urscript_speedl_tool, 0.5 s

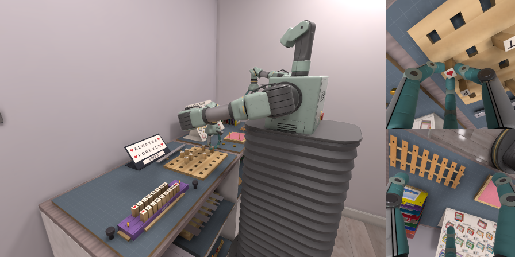R 514 213 1547, 0 100 0, -64 0 -76, 142, tips 0 -82 147, 71 41 147, -71 41 147. L 112 423 1032, 0 100 0, -53 0 -85, 19, tips 0 16 147, 17 -10 147, -16 -9 147. Base. Camera 492, -1 28 96, 100 2 0

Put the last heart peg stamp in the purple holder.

speedl(in_tool([0.000, 0.000, 0.000, 0.00, 0.00, 0.00]), a=5) # right
rq_move(0) # right
set_thumb([0.000, 0.000, 0.000]) # right
set_index([0.000, 0.000, 0.000]) # right
set_middle([0.000, 0.000, 0.000]) # right
speedl(in_tool([0.004, 0.109, -0.120, -0.01, 0.00, 0.80]), a=5) # left
rq_move(251) # left
set_thumb([0.000, -0.006, -0.007]) # left
set_index([-0.014, 0.006, -0.007]) # left
set_middle([0.015, 0.007, -0.007]) # left
set_base([0.000, 0.000, 0.000])
